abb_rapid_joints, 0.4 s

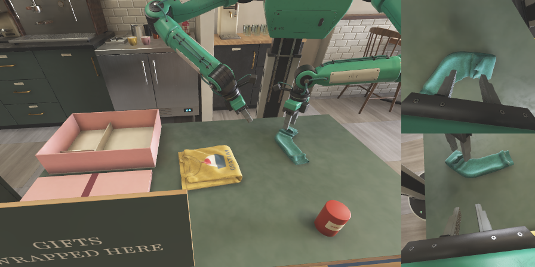R joints 66 56 -102 109 101 -46 -67, 440 -176 120, -17 55 -82, 96 29 -1, 30. L joints 61 20 -104 109 55 -78 -31, 385 4 70, 0 -1 -100, -80 60 -1, 47. Torso joints 734. Base. Camera 1126 -216 541, -77 -18 -61, -22 98 -2
T_ROB_R: MoveAbsJ [66.0,55.6,-101.6,108.7,101.1,-46.1,-67.5], vmax, fine, tool0;
T_ROB_R: g_MoveTo 29.7;
T_ROB_L: MoveAbsJ [61.1,19.8,-103.8,108.9,55.5,-77.7,-30.5], vmax, fine, tool0;
T_ROB_L: g_MoveTo 46.9;
Set_torso [734.0];
Set_base [0.0,0.0,0.0];

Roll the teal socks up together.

T_ROB_L: MoveAbsJ [59.9,22.0,-105.2,113.6,50.4,-77.5,-27.1], vmax, fine, tool0;
T_ROB_L: g_MoveTo 40.9;
Set_base [-0.1,0.2,0.0];
